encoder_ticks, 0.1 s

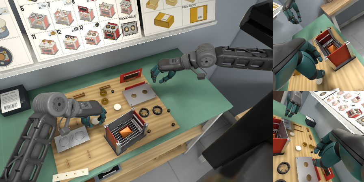R joints 48 76 -64 125 76 -31 -4, 471 -192 212, 18 20 -96, 62 74 27, 15, tips 15 32 125, 24 62 125, 7 62 125, -10 40 66. L joints 33 44 -41 108 84 -76 -48, 449 131 158, -1 -4 -100, 0 100 -4, 24, tips 15 -27 124, 24 -66 126, 6 -67 125, -10 -40 66. Torso joints 540. Base. Camera 113 222 798, 48 -39 -79, -55 -83 9
2593,2911,1319,3471,2910,1699,2007,15,15,32,125,24,62,125,7,62,125,-10,40,66,2428,2552,1578,3278,3006,1187,1506,24,15,-27,124,24,-66,126,6,-67,125,-10,-40,66,540,0,0,2048

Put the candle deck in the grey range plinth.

2594,2911,1319,3471,2911,1698,2007,15,15,32,125,24,62,125,7,62,125,-10,40,66,2420,2567,1592,3184,3052,1173,1371,20,15,-30,123,24,-64,125,6,-63,124,-10,-40,65,540,0,0,2048
